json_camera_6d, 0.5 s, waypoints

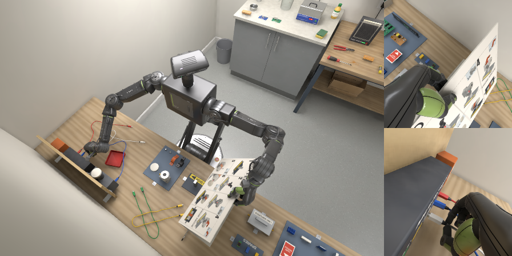R -699 179 1472, -28 56 78, -82 -56 11, 0, tips 18 37 107, 19 54 109, 6 43 74, -10 40 66, -21 39 60. L 170 297 937, -63 23 74, -33 -94 1, 0, tips 22 -46 121, 23 -59 124, 6 -52 122, -10 -43 56, -22 -42 51. Base. Camera 1364, -5 -53 -85
{"right": {"position": [-0.699, 0.179, 1.472], "rotation": [-0.502, 0.606, -0.618, -0.819, -0.563, 0.113], "gripper": 0.000, "thumb": [0.018, 0.037, 0.107], "index": [0.019, 0.054, 0.109], "middle": [0.006, 0.043, 0.074], "ring": [-0.010, 0.040, 0.066], "little": [-0.021, 0.039, 0.060]}, "left": {"position": [0.170, 0.297, 0.937], "rotation": [-0.702, 0.235, -0.672, -0.330, -0.944, 0.015], "gripper": 0.000, "thumb": [0.022, -0.046, 0.121], "index": [0.023, -0.059, 0.124], "middle": [0.006, -0.052, 0.122], "ring": [-0.010, -0.043, 0.056], "little": [-0.022, -0.042, 0.051]}, "base": [0.000, 0.000, 0.000]}

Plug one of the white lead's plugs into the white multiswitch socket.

{"right": {"position": [-0.699, 0.179, 1.472], "rotation": [-0.500, 0.608, -0.617, -0.819, -0.562, 0.110], "gripper": 0.001, "thumb": [0.020, 0.054, 0.096], "index": [0.023, 0.036, 0.097], "middle": [0.006, 0.043, 0.070], "ring": [-0.010, 0.040, 0.061], "little": [-0.021, 0.039, 0.057]}, "left": {"position": [0.170, 0.297, 0.936], "rotation": [-0.700, 0.235, -0.674, -0.329, -0.944, 0.012], "gripper": 0.000, "thumb": [0.018, -0.086, 0.087], "index": [0.019, -0.033, 0.110], "middle": [0.004, -0.034, 0.110], "ring": [-0.010, -0.044, 0.056], "little": [-0.021, -0.041, 0.052]}, "base": [0.000, 0.000, 0.000]}
